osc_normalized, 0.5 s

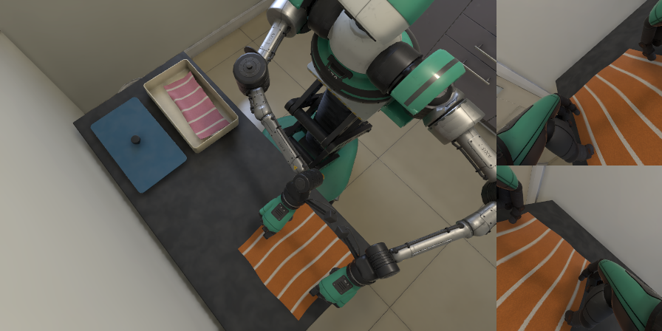R 521 212 32, 0 0 -100, 100 7 0, 41, tips 15 8 124, 15 85 125, 7 44 74, -10 40 66, -21 39 60. L 522 418 33, 0 0 -100, -100 2 0, 40, tips 15 -9 125, 15 -85 126, 6 -43 74, -10 -40 66, -22 -39 60. Base. Camera 675 260 936, -22 -26 -94, -78 63 1

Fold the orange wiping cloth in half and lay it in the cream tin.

[0.019, -0.003, -0.112, 0.000, 0.000, 0.000, 0.14, 0.000, 0.000, 0.000, 0.000, 0.000, 0.000, 0.000, 0.000, 0.000, 0.000, 0.000, 0.000, 0.000, 0.000, 0.000, 0.000, 0.008, -0.118, -0.006, -0.004, 0.007, 0.16, 0.000, 0.000, 0.000, 0.000, 0.000, 0.000, 0.000, 0.000, 0.000, 0.000, 0.000, 0.000, 0.000, 0.000, 0.000, 0.000, 0.000, 0.000]
